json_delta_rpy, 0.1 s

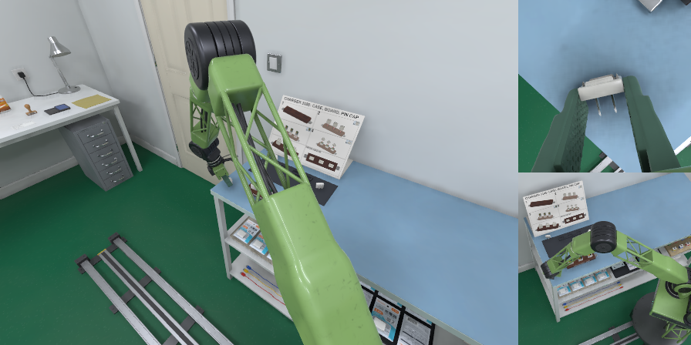R 852 185 806, 7 -33 -94, -98 -20 0, 32. Head -9 39. Camera 25 181 1525, 77 -12 -63, -16 -99 0

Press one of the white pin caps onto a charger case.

{"arm": {"grip": 0.21}}
